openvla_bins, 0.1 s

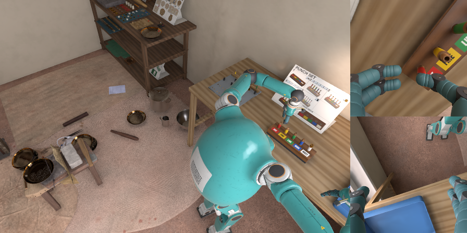R 717 410 1064, 0 66 75, -32 -71 62, 126, tips 0 -75 146, 12 74 147, -12 74 147. L 715 19 1568, 6 59 81, -34 77 -54, 21, tips 0 19 129, 12 -18 131, -12 -19 131. Base. Camera 1306, 0 -66 -75

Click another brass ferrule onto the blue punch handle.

128 128 128 128 128 128 255 128 128 128 128 128 128 128 128 128 119 116 140 128 128 128 42 128 128 128 128 128 128 128 128 128 128 128 128
